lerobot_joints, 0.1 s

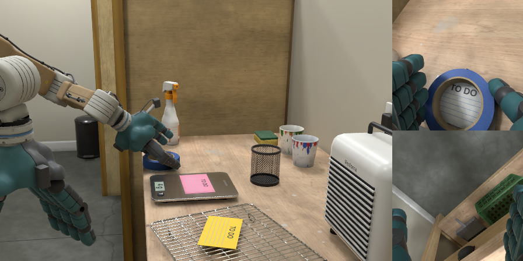R joints 64 -12 58 4 -116 -62, 610 37 97, -1 0 -100, 0 100 0, 156, tips 0 -96 181, 43 93 184, 14 93 184, -14 93 184, -43 93 184. L joints -12 59 118 8 -96 164, 365 658 42, 19 74 -64, 87 -43 -24, 95, tips 0 61 180, 43 -60 184, 14 -60 184, -14 -60 184, -43 -60 184. Torso joints 534. Camera 1202 -290 463, -58 77 -27, 80 60 0
{"right_j1.pos": 64.0, "right_j2.pos": -11.7, "right_j3.pos": 57.5, "right_j4.pos": 3.6, "right_j5.pos": -116.2, "right_j6.pos": -62.4, "right_grip.pos": 100, "right_thumb_x.pos": 0.0, "right_thumb_y.pos": -95.8, "right_thumb_z.pos": 180.6, "right_index_x.pos": 42.7, "right_index_y.pos": 92.9, "right_index_z.pos": 183.7, "right_middle_x.pos": 14.2, "right_middle_y.pos": 92.9, "right_middle_z.pos": 183.7, "right_ring_x.pos": -14.2, "right_ring_y.pos": 92.9, "right_ring_z.pos": 183.7, "right_little_x.pos": -42.7, "right_little_y.pos": 92.9, "right_little_z.pos": 183.7, "left_j1.pos": -11.9, "left_j2.pos": 59.5, "left_j3.pos": 118.3, "left_j4.pos": 7.5, "left_j5.pos": -96.4, "left_j6.pos": 163.9, "left_grip.pos": 61, "left_thumb_x.pos": 0.0, "left_thumb_y.pos": 60.6, "left_thumb_z.pos": 180.1, "left_index_x.pos": 42.7, "left_index_y.pos": -60.2, "left_index_z.pos": 183.7, "left_middle_x.pos": 14.2, "left_middle_y.pos": -60.1, "left_middle_z.pos": 183.7, "left_ring_x.pos": -14.2, "left_ring_y.pos": -60.1, "left_ring_z.pos": 183.7, "left_little_x.pos": -42.7, "left_little_y.pos": -60.3, "left_little_z.pos": 183.7, "t1.pos": 534.4}

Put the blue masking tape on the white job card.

{"right_j1.pos": 64.0, "right_j2.pos": -11.7, "right_j3.pos": 57.5, "right_j4.pos": 3.6, "right_j5.pos": -116.2, "right_j6.pos": -62.4, "right_grip.pos": 100, "right_thumb_x.pos": 0.0, "right_thumb_y.pos": -95.8, "right_thumb_z.pos": 180.6, "right_index_x.pos": 42.7, "right_index_y.pos": 92.8, "right_index_z.pos": 183.7, "right_middle_x.pos": 14.2, "right_middle_y.pos": 92.8, "right_middle_z.pos": 183.7, "right_ring_x.pos": -14.2, "right_ring_y.pos": 92.8, "right_ring_z.pos": 183.7, "right_little_x.pos": -42.7, "right_little_y.pos": 92.8, "right_little_z.pos": 183.7, "left_j1.pos": -11.8, "left_j2.pos": 59.2, "left_j3.pos": 118.1, "left_j4.pos": 7.3, "left_j5.pos": -96.2, "left_j6.pos": 163.8, "left_grip.pos": 51, "left_thumb_x.pos": 0.0, "left_thumb_y.pos": 38.8, "left_thumb_z.pos": 179.0, "left_index_x.pos": 42.7, "left_index_y.pos": -49.3, "left_index_z.pos": 183.7, "left_middle_x.pos": 14.2, "left_middle_y.pos": -48.7, "left_middle_z.pos": 183.6, "left_ring_x.pos": -14.2, "left_ring_y.pos": -49.2, "left_ring_z.pos": 183.7, "left_little_x.pos": -42.7, "left_little_y.pos": -48.9, "left_little_z.pos": 183.6, "t1.pos": 534.4}
